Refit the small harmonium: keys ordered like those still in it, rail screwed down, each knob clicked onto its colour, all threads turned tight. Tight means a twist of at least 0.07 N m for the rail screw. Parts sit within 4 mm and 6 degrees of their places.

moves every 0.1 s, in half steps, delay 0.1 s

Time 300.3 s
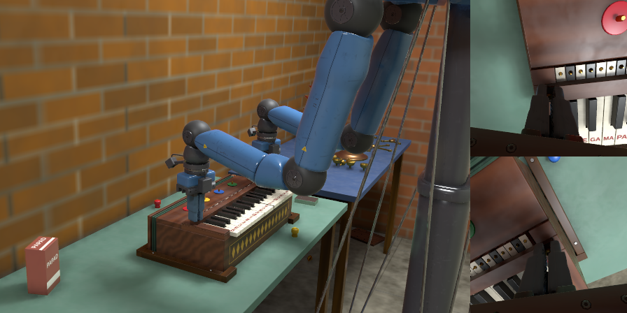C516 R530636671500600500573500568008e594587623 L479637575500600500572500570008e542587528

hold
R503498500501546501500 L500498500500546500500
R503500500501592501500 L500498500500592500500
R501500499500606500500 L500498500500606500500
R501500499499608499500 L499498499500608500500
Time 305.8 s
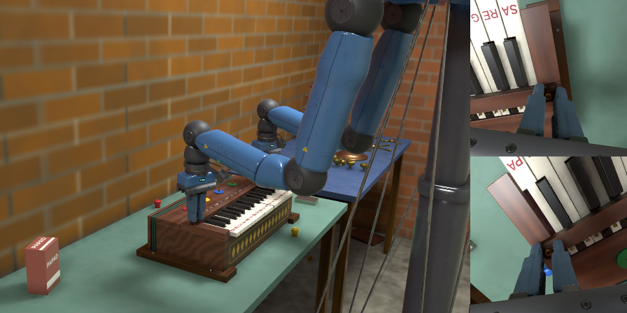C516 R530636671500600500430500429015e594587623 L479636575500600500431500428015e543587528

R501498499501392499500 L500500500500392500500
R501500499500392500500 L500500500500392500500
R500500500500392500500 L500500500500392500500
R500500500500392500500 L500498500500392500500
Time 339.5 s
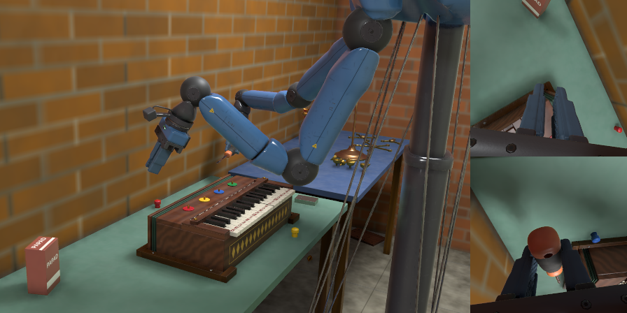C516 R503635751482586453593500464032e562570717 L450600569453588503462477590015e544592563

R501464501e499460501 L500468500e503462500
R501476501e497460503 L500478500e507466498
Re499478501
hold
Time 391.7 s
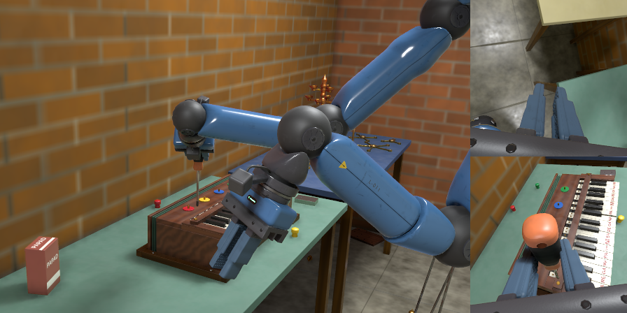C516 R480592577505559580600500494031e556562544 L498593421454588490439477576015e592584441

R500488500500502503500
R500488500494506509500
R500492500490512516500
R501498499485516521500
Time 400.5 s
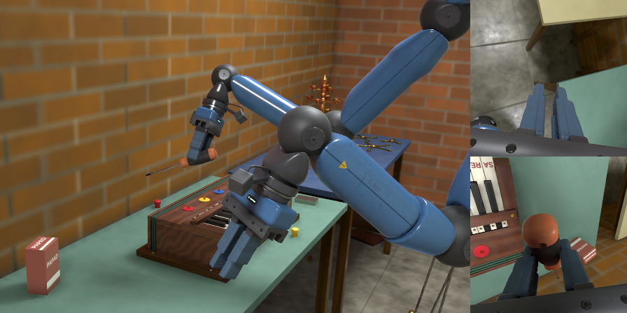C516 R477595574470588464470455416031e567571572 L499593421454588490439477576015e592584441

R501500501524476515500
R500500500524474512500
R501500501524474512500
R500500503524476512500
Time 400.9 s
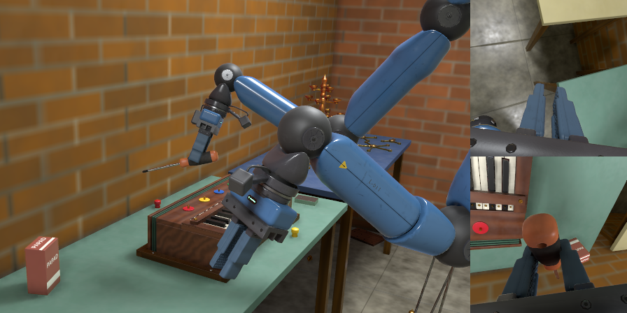C516 R477595574466591476494472404031e569573569 L499593421454588490439477576015e592584441

R500500503526476511500
R501500501527474510500
R501500501526474508500
R500498500526476508500
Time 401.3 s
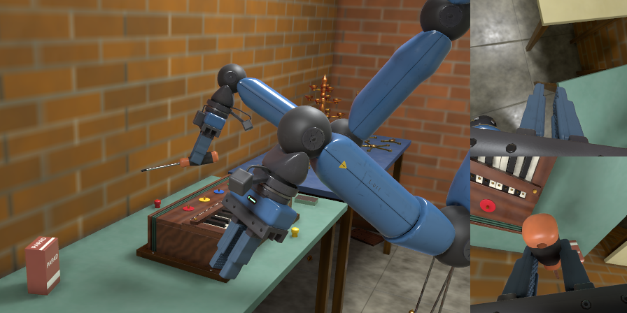C516 R477596575462592487515492402031e571574567 L498593421454588490439477576015e592584441

R500498503527476507500
R500500503526476505500
R500500500514486503500
R500498500504496501500
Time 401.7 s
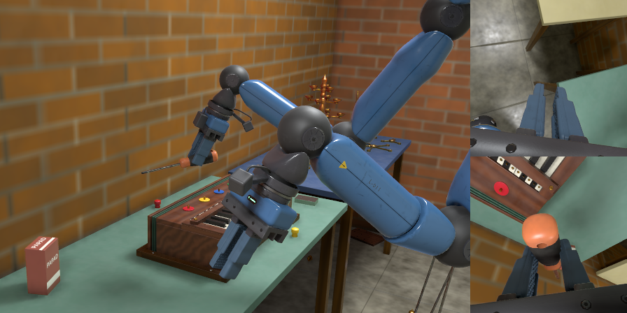C516 R477596575460591497533511406031e573576564 L499593421454588490439477576015e592584441

hold
hold
R501500501511490503500
R501500501523478502500
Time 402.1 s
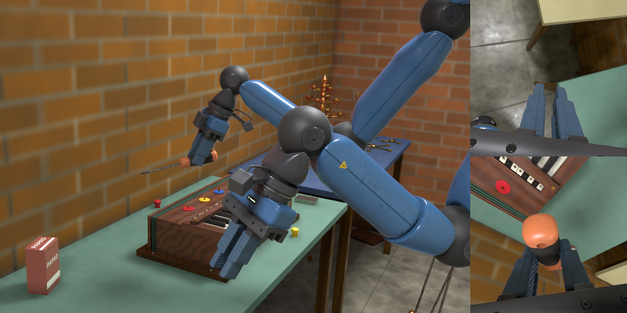C516 R477596575459591498534513407031e573576564 L498593422454588490439477576015e592584441

R501498501528474502500
R501498501528474502500
R501500501527476501500
R501498501528476500500
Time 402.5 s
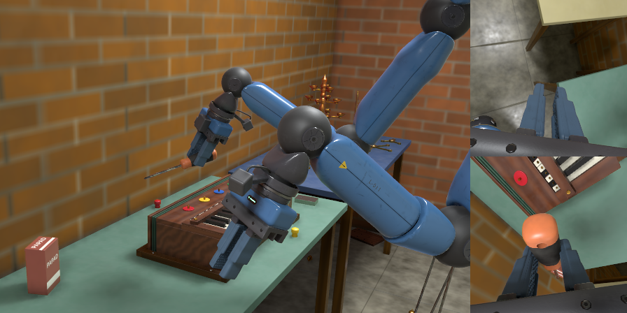C516 R477596575457590507549530418031e574577561 L499593421454588490439477576015e592584441

R501498501528476500500
R501498501528476500500
R501498501528476497500
R501498501528476497500
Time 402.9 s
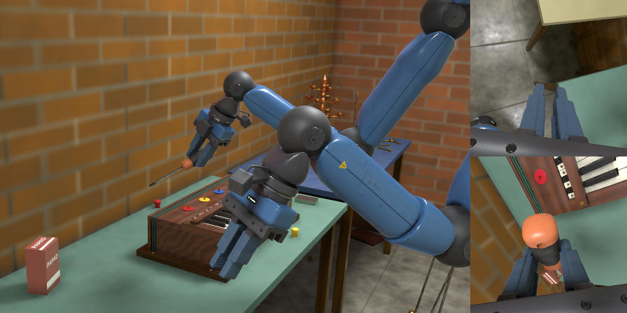C516 R478596576455587520565547440031e576578559 L498593421454588490439477576015e592584441

R501500501530476495500
R501498501528478494500
R501498501528478494500
R501498501528478494500
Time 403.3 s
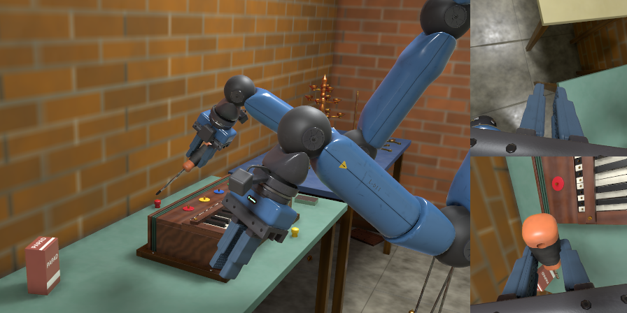C516 R478595576454584531576554465031e577579557 L499593421454588490439477576015e592584441

R501498501528478491500
R501498501528478491500
R501498501528478491500
R501498501530478490500
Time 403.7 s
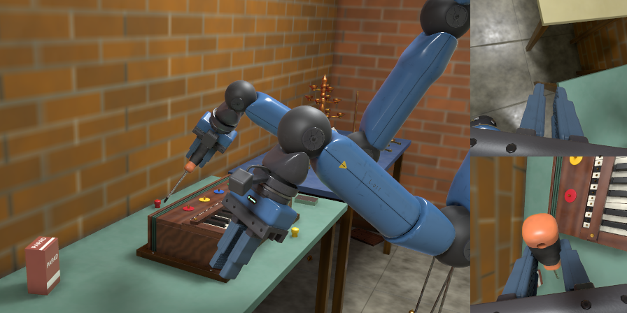C516 R478595576454579541584554491031e579580555 L498593421454588490439477576015e592584441

R501498501530480487500
R501498501530482487500
R500496500528482488500
R501496501530480487500
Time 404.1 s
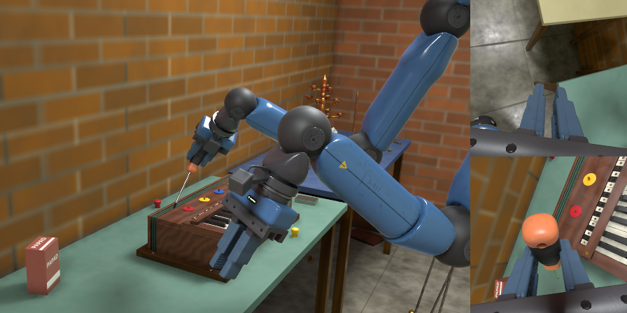C516 R478595577454573551588544516031e580580553 L498593421454588490439477576015e592584441

R501496501528482485500
R503498500528482485500
R503498500529482484500
R503498500528484483500
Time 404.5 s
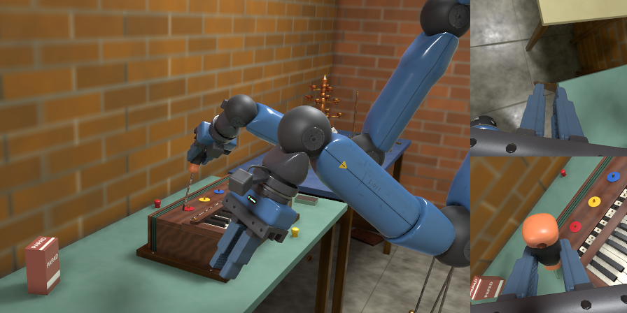C516 R478595577454566560589528537031e581580551 L498593421454588490439477576015e592584441

R501498501528486483500
R501498501528486483500
R501502501521488484500
R503506500514492488500
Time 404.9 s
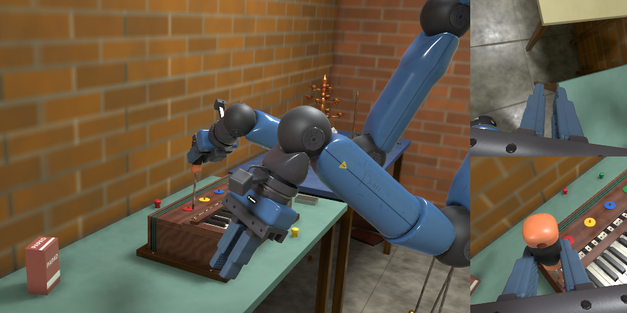C516 R479595577456559568586506551031e581581549 L498593421454588490439477576015e592584441

R501508499508496494500
R500510500
R501506501
hold
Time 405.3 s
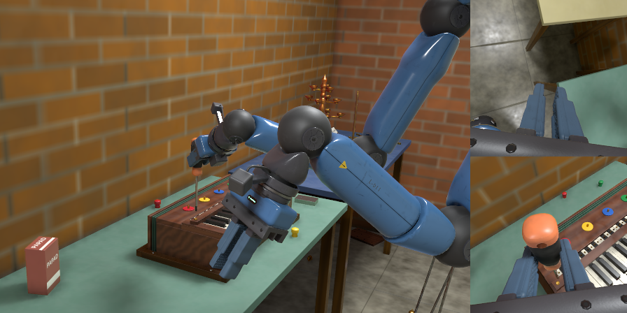C516 R479596577456557570585500553031e581581549 L499593421454588490439477576015e592584441

hold
R500498500
R500500500
R500508494
R498514490
R498516493
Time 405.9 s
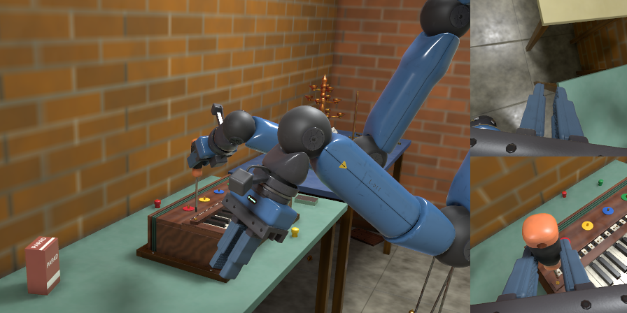C516 R479597577456557570585500553031e582581549 L499593421454588490439477576015e592584441

R500512497
R501510499
R501510499
R500508500
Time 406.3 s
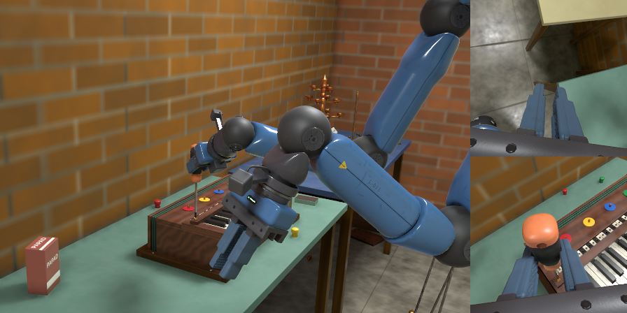C516 R478601576456557570585500553031e582581549 L498593421454588490439477576015e592584441

R500506500
R500506500
hold
hold
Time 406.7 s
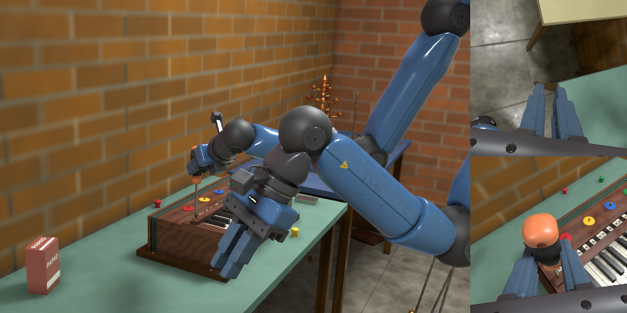C516 R479601576456557570585500553031e582581549 L499592421454588490439477576015e592584441

R499506501500514500500
R500508503500528500500
R500506503499534499500
R501506501497534500500
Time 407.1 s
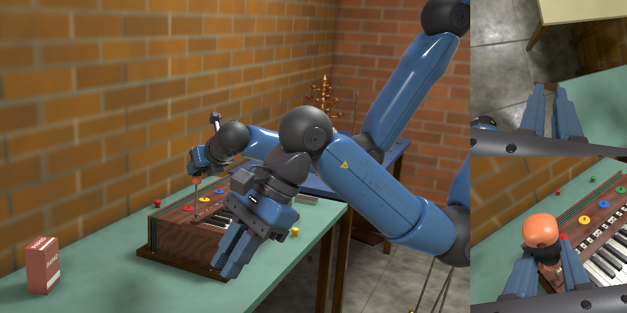C516 R479602576464556574590500544031e578579547 L499592421454588490439477576015e592584441

R500506500497534500500
R500506500497534500500
R500506503497534500500
R501506501497534500500
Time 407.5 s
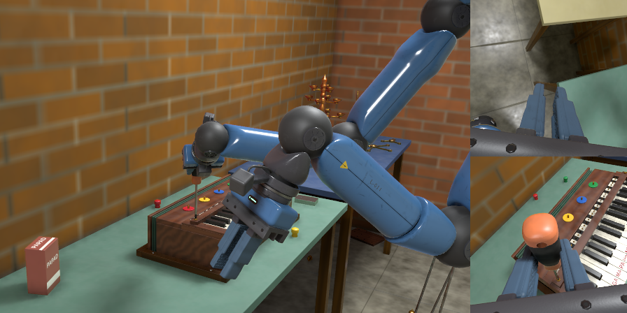C516 R479602576484556581598500519031e566571544 L499592421454588490439477576015e592584441

R501508501497534500500
R500508500497534500500
R500508500496534501500
R501508501496532501500
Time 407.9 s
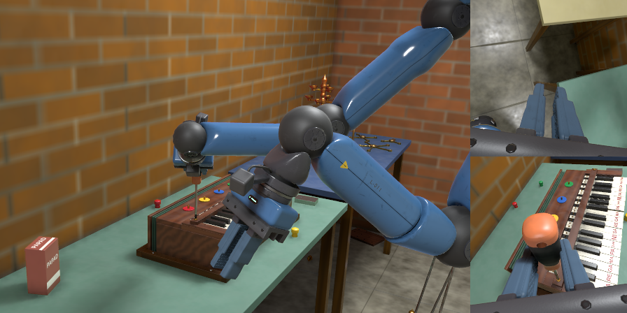C516 R479601576504556583600500495031e554560542 L499592421454588490439477576015e592584441

R501506501497522500500
hold
hold
hold
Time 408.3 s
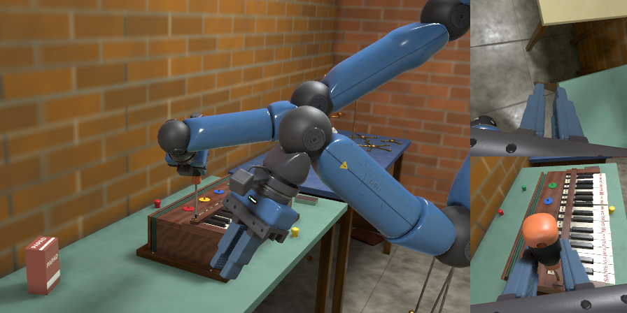C516 R479601576517556581598500480031e545549542 L499593421454588490439477576015e592584441

R501504501497488503500
R499502501499474501500
R500494500500478500500
R501486501
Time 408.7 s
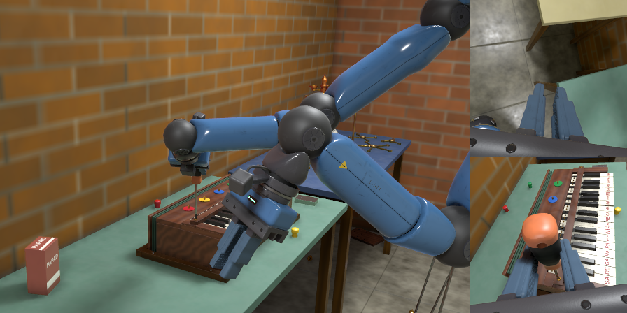C516 R479601576509557582599500489031e552557542 L499593421454588490439477576015e592584441

R503478506
R504474510
R506482508
R503492503
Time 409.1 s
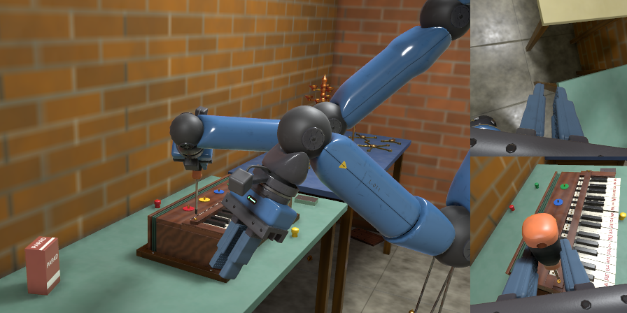C516 R479597577506557582600500493031e555561543 L498593421454588490439477576015e592584441

hold
hold
R503494503
R506488511
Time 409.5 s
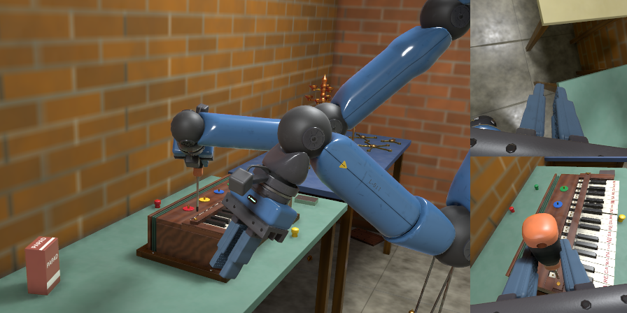C516 R480596577506557582600500493031e555561543 L499592421454588490439477576015e592584441

R517488531
R530490552
R542494574500502500500
R548496588
